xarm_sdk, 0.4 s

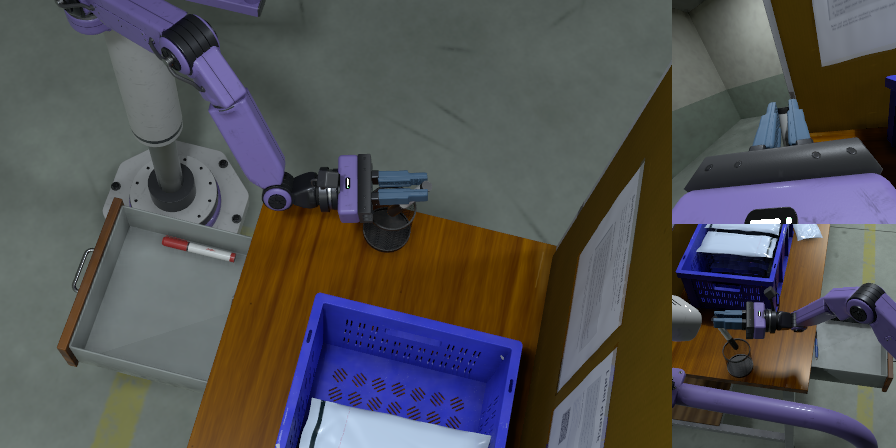R 314 596 1066, -22 97 14, 97 24 -10, 15. Camera 1016 583 2430, -41 -6 -91, -24 97 4
arm.set_servo_cartesian([313.6, 596.1, 1066.2, -36.7, -80.0, -40.0])
arm.set_gripper_position(140)

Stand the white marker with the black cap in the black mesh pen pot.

arm.set_servo_cartesian([313.2, 586.9, 1003.0, -37.3, -80.1, -39.3])
arm.set_gripper_position(0)
